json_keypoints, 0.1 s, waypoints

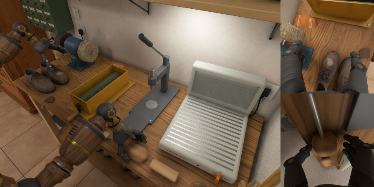R 541 -433 847, 13 -42 -90, 99 4 12, 86, tips 0 -52 145, 23 52 147, 0 52 147, -23 52 147. L 686 253 1005, 35 -42 -84, -93 -26 -27, 126, tips 0 76 145, 23 -74 147, 0 -74 147, -23 -74 147. Camera 236 -714 1550, 59 45 -67, 59 -81 -3
{"right": {"points": [526.0, -383.4, 955.0, 488.4, -435.2, 840.5, 593.8, -431.4, 853.4], "thumb": [0.0, -51.9, 144.6], "index": [23.0, 52.0, 146.9], "middle": [0.0, 52.0, 146.8], "ring": [-23.0, 52.0, 146.8]}, "left": {"points": [643.1, 303.0, 1105.5, 617.7, 234.3, 985.6, 753.5, 271.6, 1024.5], "thumb": [0.0, 75.8, 144.9], "index": [23.0, -74.1, 146.5], "middle": [0.0, -74.1, 146.5], "ring": [-23.0, -74.1, 146.5]}}

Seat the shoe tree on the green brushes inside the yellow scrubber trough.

{"right": {"points": [519.2, -381.1, 955.0, 482.4, -433.6, 839.9, 590.1, -426.9, 853.9], "thumb": [0.0, -54.0, 145.6], "index": [23.0, 52.4, 146.8], "middle": [0.0, 52.4, 146.8], "ring": [-23.0, 52.4, 146.8]}, "left": {"points": [642.1, 303.2, 1106.7, 616.9, 234.5, 986.8, 752.7, 271.9, 1025.9]}}
